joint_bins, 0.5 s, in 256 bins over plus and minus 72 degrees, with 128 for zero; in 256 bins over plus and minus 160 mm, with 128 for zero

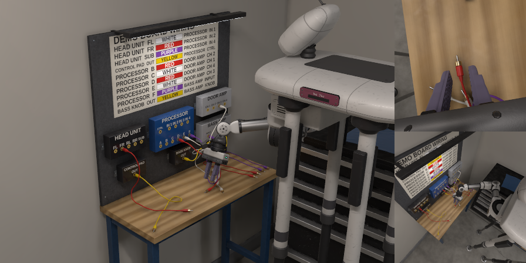R joints 76 80 -103 118 96 -68 -56, 632 -16 65, -4 43 -90, 100 7 -1, 26. Torso joints 671. Camera -781 1483 1117, 65 -66 -38, -71 -71 0

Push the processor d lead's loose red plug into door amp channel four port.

128 126 126 127 126 129 128 60 128
